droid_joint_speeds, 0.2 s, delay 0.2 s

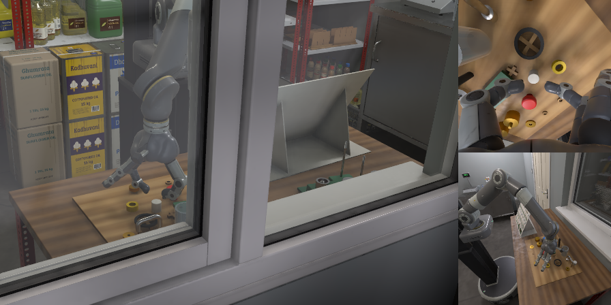R joints 12 53 -30 87 18 56 78, 580 -333 876, 0 0 -100, -84 -55 0, 36, tips 0 -31 158, 30 122 159, 0 28 160, -30 123 159. Torso joints 802. Base. Camera 1800 -945 1641, -75 51 -43, 54 84 6

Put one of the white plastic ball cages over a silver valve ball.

[0.03, 0.10, 0.04, -0.02, 0.07, -0.09, 0.00, 0.77, 0.000, 0.000, 0.000, 0.000, 0.000, 0.000, 0.000, 0.000, 0.000, 0.000, 0.000, 0.000, 0.000, 0.000, 0.000, 0.00]
